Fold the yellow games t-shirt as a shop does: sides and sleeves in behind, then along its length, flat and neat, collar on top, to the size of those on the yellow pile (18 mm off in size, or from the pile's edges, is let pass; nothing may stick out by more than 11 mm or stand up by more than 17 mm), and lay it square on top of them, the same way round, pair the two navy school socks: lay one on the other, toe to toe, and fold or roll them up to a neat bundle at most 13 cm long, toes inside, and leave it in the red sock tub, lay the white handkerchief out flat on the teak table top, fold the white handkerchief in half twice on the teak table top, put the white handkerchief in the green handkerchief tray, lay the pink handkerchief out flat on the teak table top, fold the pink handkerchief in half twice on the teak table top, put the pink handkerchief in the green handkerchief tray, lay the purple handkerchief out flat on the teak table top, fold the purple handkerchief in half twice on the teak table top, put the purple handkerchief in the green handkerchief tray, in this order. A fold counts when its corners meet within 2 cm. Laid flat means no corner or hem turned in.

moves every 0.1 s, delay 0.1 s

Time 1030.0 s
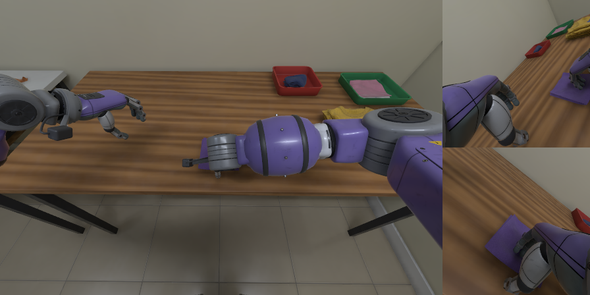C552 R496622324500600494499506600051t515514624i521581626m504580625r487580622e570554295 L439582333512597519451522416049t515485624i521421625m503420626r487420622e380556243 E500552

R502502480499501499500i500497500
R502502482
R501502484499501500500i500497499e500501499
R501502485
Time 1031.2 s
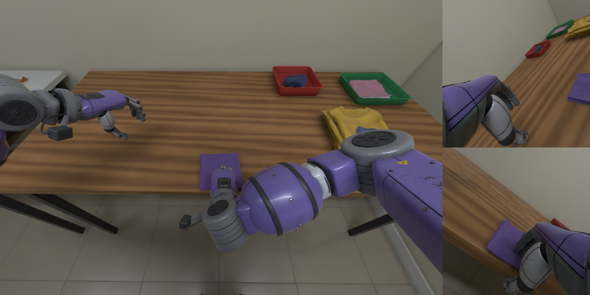C552 R498625307501597526501474597050t515514624i521578625m504581625r487580622e567564291 L439582333512597519451522416049t515485624i521421625m503420626r487420622e380556243 E500552

R500508489518500500500m500497500
R501507491518500500500e491525486
R501507492518500500500i500499499e495527482
R501507493517500499500m500497500e496525481
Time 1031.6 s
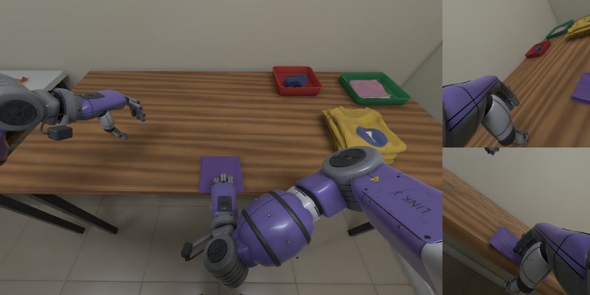C552 R498627303500586550501450586051t515514624i521580626m504580625r487580622e562573287 L439582333511597519451522416049t515485624i521421625m503420626r487420622e380556243 E500552

R501507494517500499500e496523480
R500507495516500500500e499522479
R500506497515500500500e500520479
R501505498514500500500e500517482
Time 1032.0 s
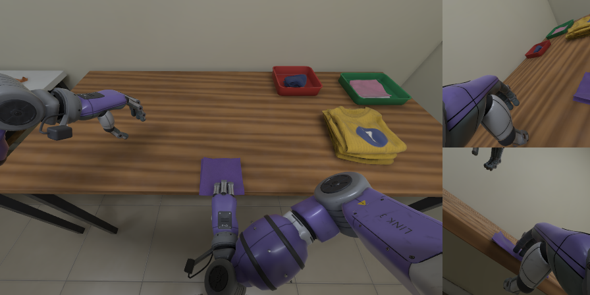C552 R498629302501572570500430572050t515514624i521580625m504579626r487580622e561583279 L439582333511597519451523416049t515485624i521421625m503420626r487420622e380556243 E500552

R501504499509500500500e499510489
R500502500
Ri500498500
Rm501498499
